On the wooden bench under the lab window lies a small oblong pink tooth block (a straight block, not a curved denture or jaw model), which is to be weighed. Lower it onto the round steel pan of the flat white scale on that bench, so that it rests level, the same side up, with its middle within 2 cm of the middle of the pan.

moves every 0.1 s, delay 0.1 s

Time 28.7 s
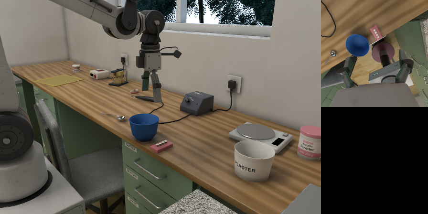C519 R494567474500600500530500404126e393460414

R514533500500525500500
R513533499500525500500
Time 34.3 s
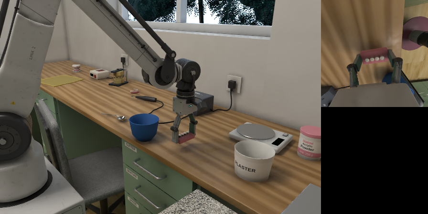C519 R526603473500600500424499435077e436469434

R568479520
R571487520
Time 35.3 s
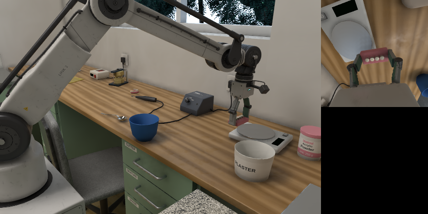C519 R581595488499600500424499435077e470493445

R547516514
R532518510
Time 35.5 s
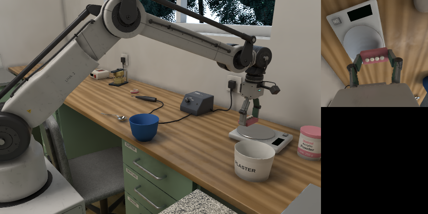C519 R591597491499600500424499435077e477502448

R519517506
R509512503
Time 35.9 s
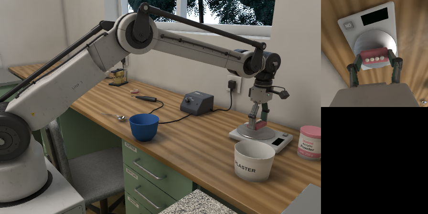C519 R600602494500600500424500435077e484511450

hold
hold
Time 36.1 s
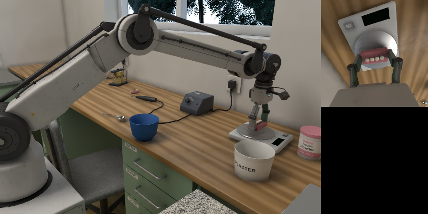C519 R600602494500600500424500435077e484512450

R499500500
R498502500
R497504500
R497506500
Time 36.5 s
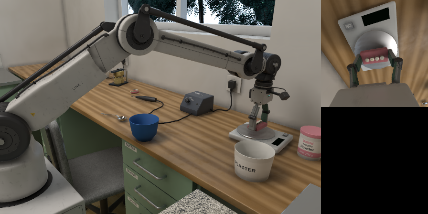C519 R600603494500600500424500435077e484512450

R497506501500501500500
R497506501
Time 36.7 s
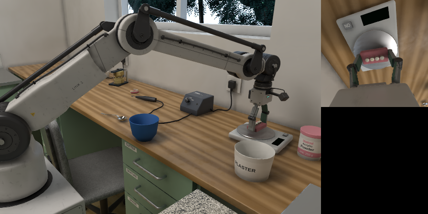C519 R599604494500600500424500435077e484511450

R498505501
R499505500
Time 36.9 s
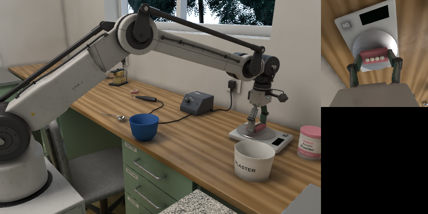C519 R599605494500600500424500436077e484511450

R500504500
R500504500
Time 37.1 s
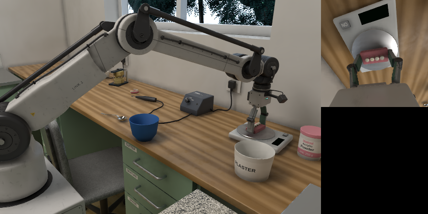C519 R599605494500600500423500436077e484511450

R500503500501500500500
R500500500500500500500
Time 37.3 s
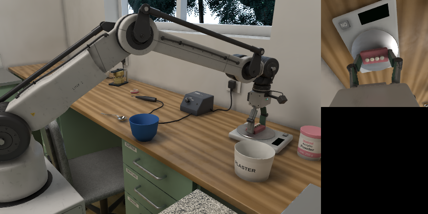C519 R599606494500600500423500436077e484512450

hold
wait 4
R500500499501500500519
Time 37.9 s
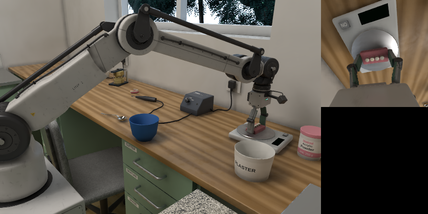C519 R599606494500600500423500436077e484512450

hold
hold
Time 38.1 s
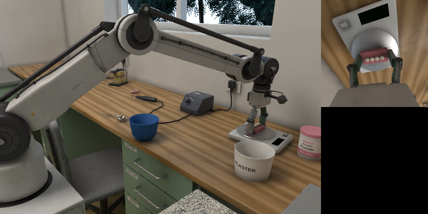C519 R599606494500600500423500436082e484511450

hold
R500498500500500500514
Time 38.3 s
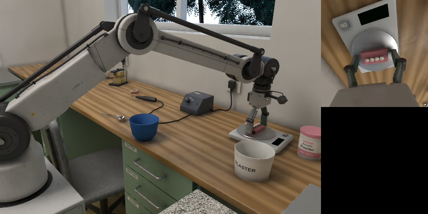C519 R599606494500600501423500436096e484511450

R499492500
R499484500500500500513
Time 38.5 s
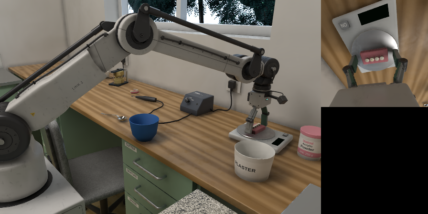C519 R599606494500600501423500436108e484511450

R497473499
R495462498500500500507
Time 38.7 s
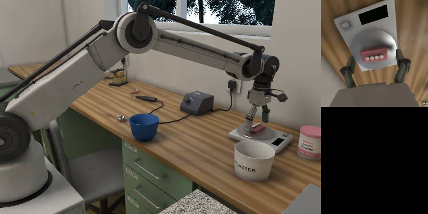C519 R599603494500600501423500436115e483510450

R490452496
R485446493500499500505
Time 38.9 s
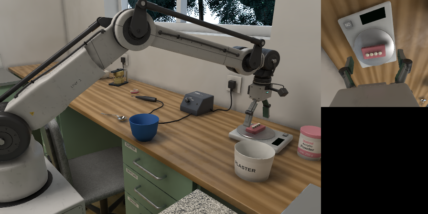C519 R598597493500600501423500436123e482508449

R479447491
R475453489
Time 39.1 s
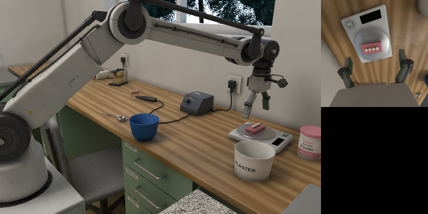C519 R595588492500600501424500435126e479504448

R475465490
R480476492
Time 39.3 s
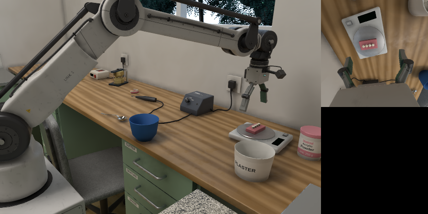C519 R591581491500600501424501435126e475498446

R488487495
hold
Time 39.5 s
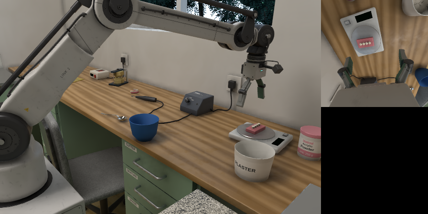C519 R588577489500600501424501435126e471494445

hold
hold
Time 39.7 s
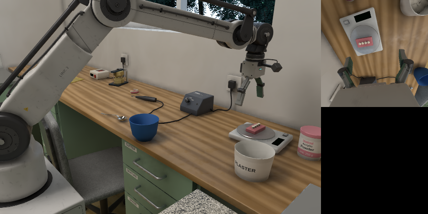C519 R587576489500600501424501435126e469492444

hold
hold
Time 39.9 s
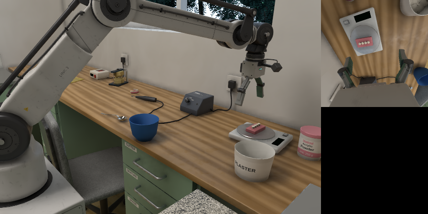C519 R587576489500600501424500435126e469492444

hold
hold
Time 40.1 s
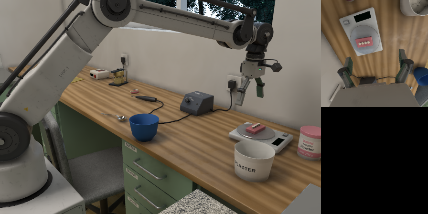C519 R587576489500600501424500435126e469492444

hold
hold
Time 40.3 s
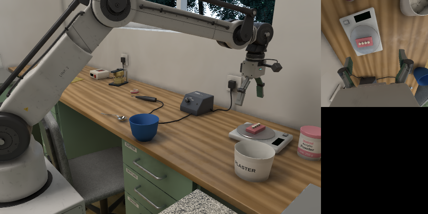C519 R587576489500600501424500435126e469492444

done
